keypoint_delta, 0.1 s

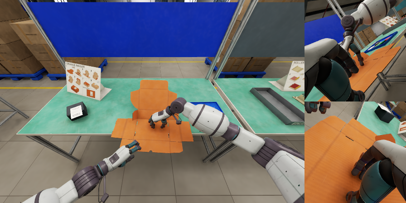R 42 668 408, 0 100 1, -100 0 10, 41, tips 21 27 153, 30 88 155, 5 89 155. L -103 639 214, 44 78 44, -55 62 -56, 45, tips 21 -25 153, 30 -91 154, 6 -91 155. Base. Head 0 45. Camera 691, 0 71 71, 100 0 0

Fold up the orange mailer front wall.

R502510499493500501502500500t500500501i500500500m500500500 L536532506494503501496497510t500500500i500500501 B500500500
